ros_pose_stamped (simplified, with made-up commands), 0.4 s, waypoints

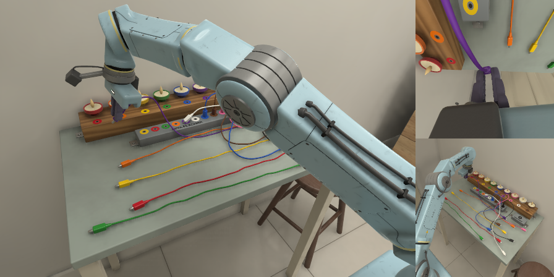R 675 364 915, 7 23 -97, -98 -19 -12, 11. Base. Camera 91 419 1244, 71 -38 -60, -45 -89 2
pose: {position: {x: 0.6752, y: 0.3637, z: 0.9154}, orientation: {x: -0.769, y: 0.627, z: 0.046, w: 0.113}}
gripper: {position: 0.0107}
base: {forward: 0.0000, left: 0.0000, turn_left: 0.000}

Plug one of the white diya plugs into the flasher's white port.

pose: {position: {x: 0.6648, y: 0.4285, z: 0.8626}, orientation: {x: -0.684, y: 0.656, z: 0.210, w: 0.241}}
gripper: {position: 0.0000}
base: {forward: -0.0002, left: 0.0000, turn_left: 0.000}
